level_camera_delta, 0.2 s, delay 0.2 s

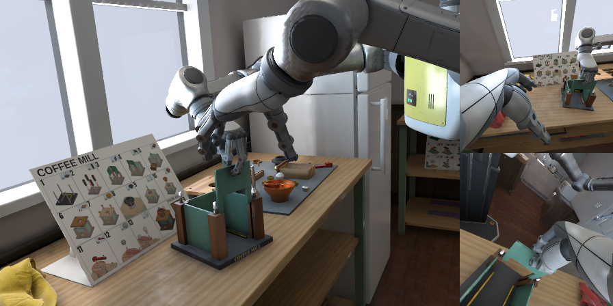R -13 256 935, 1 100 -5, 74 -4 -67, 0, tips 17 41 134, 25 58 135, 8 57 135, -12 46 60. L 22 132 602, 8 86 51, 94 10 -32, 104, tips 9 10 133, 25 -112 135, 6 -113 135, -11 -113 131. Base. Camera 473, -2 23 97, 100 8 0

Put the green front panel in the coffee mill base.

R500525500500500500499t496528488i497487494m497487493 B500500500
